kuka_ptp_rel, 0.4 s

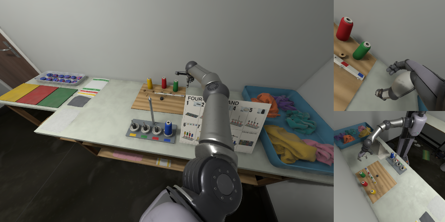R joints 112 66 41 40 93 49 -136, 481 -669 168, 1 0 -100, 42 -91 0, 51, tips 13 7 104, 20 71 105, 6 71 105, -8 34 55. Torso joints 767. Base. Head -45 49. Camera 103 -59 657, 47 -47 -75, -71 -70 0

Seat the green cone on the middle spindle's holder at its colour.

PTP_REL {A1 1.06, A2 0.60, A3 -0.36, A4 1.10, A5 -0.92, A6 0.14, A7 0.57}
GRIP(51.2)
SET_base({forward 101.2, left -17.8, turn_left -0.10})
